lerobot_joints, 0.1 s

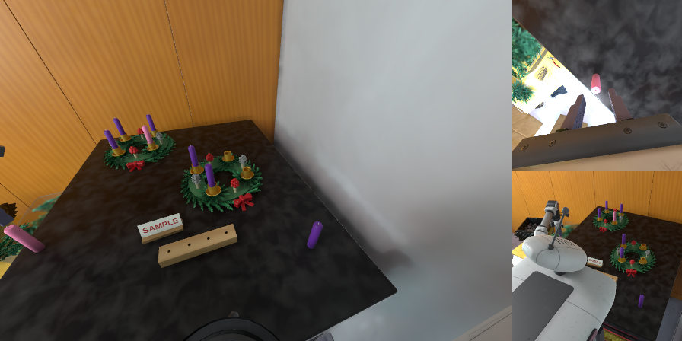R joints -77 110 87 57 75 103 46, 672 461 138, 0 0 -100, -47 -88 0, 42. Torso joints 666. Base. Head -18 38. Camera 252 -27 470, 75 -25 -62, -31 -95 0
{"j1.pos": -76.8, "j2.pos": 109.8, "j3.pos": 86.9, "j4.pos": 56.6, "j5.pos": 74.7, "j6.pos": 103.3, "j7.pos": 45.9, "grip.pos": 38, "t1.pos": 666.0, "forward.pos": 0.0, "left.pos": 0.0, "turn_left.pos": 0.0, "pan.pos": -18.2, "tilt.pos": 38.1}

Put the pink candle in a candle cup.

{"j1.pos": -76.9, "j2.pos": 109.5, "j3.pos": 87.0, "j4.pos": 56.9, "j5.pos": 74.9, "j6.pos": 102.9, "j7.pos": 45.7, "grip.pos": 38, "t1.pos": 665.9, "forward.pos": 0.0, "left.pos": 0.0, "turn_left.pos": 0.0, "pan.pos": -18.2, "tilt.pos": 38.1}
